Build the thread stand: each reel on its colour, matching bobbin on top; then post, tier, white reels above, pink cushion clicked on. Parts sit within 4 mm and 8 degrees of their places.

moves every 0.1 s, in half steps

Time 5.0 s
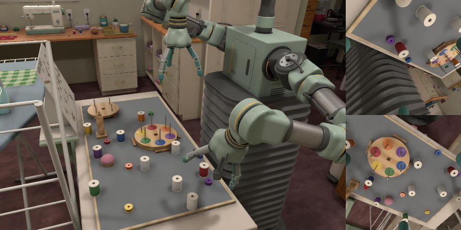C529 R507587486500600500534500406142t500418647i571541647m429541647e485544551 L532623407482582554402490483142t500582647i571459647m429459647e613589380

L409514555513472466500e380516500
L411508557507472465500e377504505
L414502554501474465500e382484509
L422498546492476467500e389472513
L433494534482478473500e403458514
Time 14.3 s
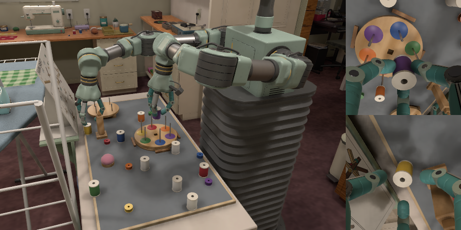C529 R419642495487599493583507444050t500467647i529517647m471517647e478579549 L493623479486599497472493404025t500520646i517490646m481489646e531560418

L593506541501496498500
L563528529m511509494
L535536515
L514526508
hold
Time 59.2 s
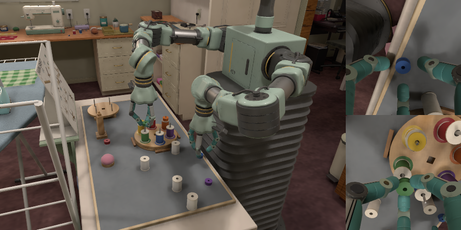C529 R479634475500600500599500514018t500485646i516509646m485510646e480568546 L530651458500600500468500405043t500530646i525485646m475485647e554579394

Ri487494494m512493494
R501498502
hold
R500498506 L498496508
hold
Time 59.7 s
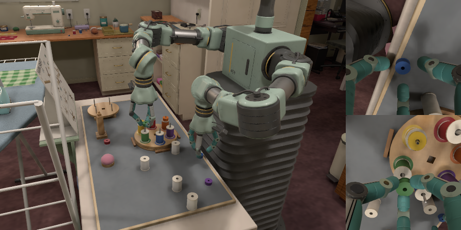C529 R479634475500600500599500514018t500485646i516509646m485509646e480568546 L530651458500600500468500405043t500530646i525485646m475485647e554579394

R500498506
hold
hold
hold
R498500501 L503516503t500494500i496503500m505503500
R496504501 L503532503t500488500i491506500m510506500
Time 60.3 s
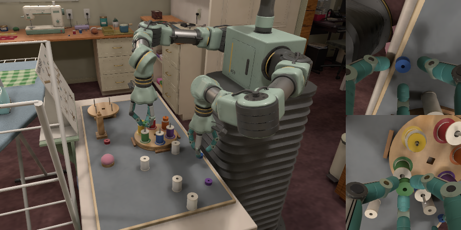C529 R479634476500600500599500514018t500485646i516509646m485509646e480568546 L530651458500600500468500405043t500529646i525485646m475485647e554580394

R496508501 L503534503t500488500i491506500m511506500
R499512502 L501522502t500489500i490506500m510506500
R501518502 L501506502t500495500i496502500m505503499
R501524502 L501498502t500499499i499500499m502502499
R501524502 L503498503t500496497i495503496m506505496
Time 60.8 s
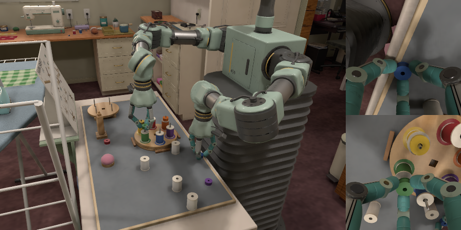C529 R478637475500600500599500514018t500485646i516509646m485509646e479571546 L530656458500600500468500405021t500517647i516491647m484490647e554583394

R501522502 Lt500492496i490506495m511507494
Lt500490495i488507494m513508493
Li489506495
hold
R501500502 Lm512509493
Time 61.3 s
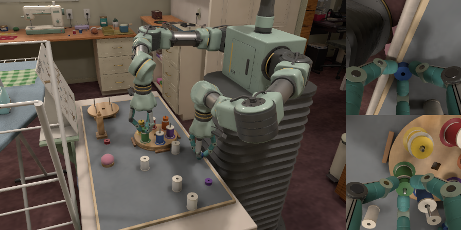C529 R478640475500600500599500514018t500485646i516509646m485509646e479573546 L530656458500600500468500405019t500517646i515492646m485490646e554583394

Rm513495494
hold
R501498502t500504498i493497497m507497497 L499490502
R501496502t500499500i499500500m500499500 L497480503
Rt500498500i501501500m499500500 L488466507500502500500
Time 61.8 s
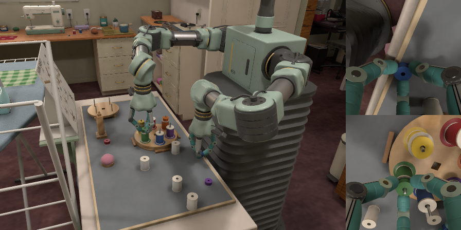C529 R478640475500600500599500514020t500484646i517510646m484509646e479573545 L530654458500600500468500405019t500517646i515492646m485491646e554582394

R501496502t500498500i502501500m498501500 L476454512
R499486502t500497500i503502500m497502500 L458448520500504500500
R495468503t500491500i507504500m493504500 L444446527500506500500
R474460506t500489500i508505500m492505500 L434450530500506500500
R444468508t500491500i506503500 L427452533500506500500
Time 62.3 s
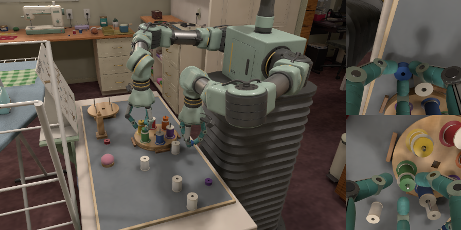C529 R476636475500600500599500514038t500474646i524514646m477513646e480570546 L519644462500600500465500406019t500517646i515492646m485491646e548576398

R415492511 L426456532500506500500
R398516511 L423456534500508500500
R392536511 L426458532499508502500
R389546513 L425458534499508502500
R398548513 L428462531499506502500
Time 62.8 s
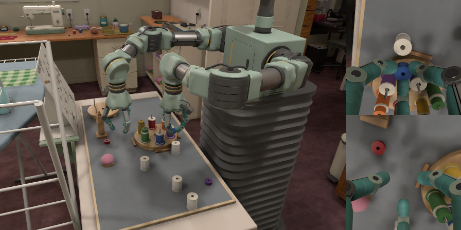C529 R453641477501600500599499514043t500471647i525515646m474515646e480573543 L503636469500600500460500408019t500517646i515492646m485491646e538569407

R408552511 L434468530500506500500
R430548509 L446478523
R455544505 L463492517
R478532505 L479502511
L492504506499500502500m511510493
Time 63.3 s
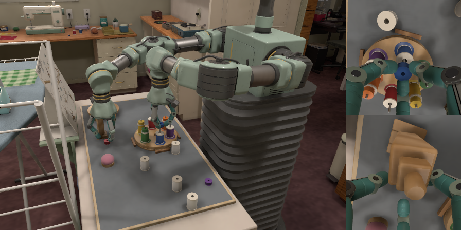C529 R441651478501600500599499514043t500471647i525514646m474515646e483581534 L493633473500600500458500409019t500517646i515492646m485491646e532567415

hold
hold
hold
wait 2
R505496503 L502498501
R507496504
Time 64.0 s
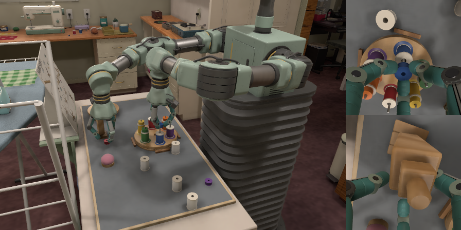C529 R441651478500600500599500514043t500471647i525514646m474515646e484582534 L493634473500600500458500409019t500517646i515492646m485492646e532567415

L504498501
hold
hold
hold
R503516503t500504500i497498500m503498500 L502500501
R503532503t500512500i490494500m510494500 L500504500
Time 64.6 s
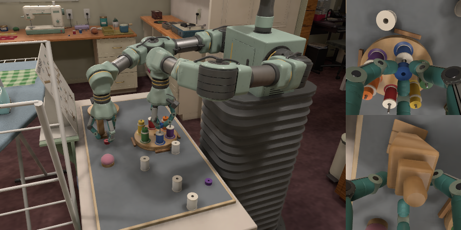C529 R441652478500600500599500514042t500472647i525514646m475515646e483582534 L493634473500600500458500409019t500517646i515492646m485492646e532567415

R505536503t500512500i490494500m510494500 L500510500
R505524503t500512500i489494500m510494500 L499512502
R503506503t500503499i496498499m503498499 L501518502
R503498505t500505497i492496496m507496496 L503524503e495512505
R503498503t500508495i488493493m512493493 L501528502
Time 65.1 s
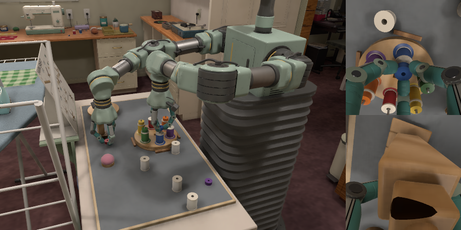C529 R441656478500600500599500514020t500483646i516509647m483510646e484585533 L493637473500600500458500409019t500517646i515492646m485492646e532569415

Rt500509496 L501524502
L501514502
hold
hold
hold
